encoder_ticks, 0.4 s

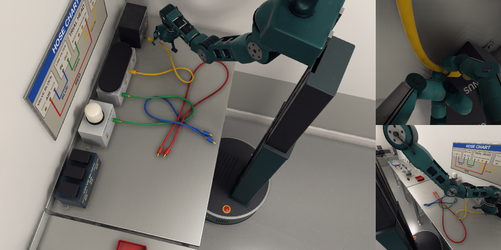R joints 22 34 57 -11 -92 -41, 599 -188 48, 55 7 -84, 77 35 53, 19, tips 0 29 106, 11 7 150, -10 6 149. Torso joints 838. Base. Camera 5 755 1440, 16 -40 -90, -88 -47 5
2296,2433,2700,1925,1006,1585,19,0,29,106,11,7,150,-10,6,149,838,0,0,2048

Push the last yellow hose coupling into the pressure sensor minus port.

2293,2445,2679,1924,1012,1589,5,0,29,106,-1,0,143,6,-4,137,838,0,0,2048
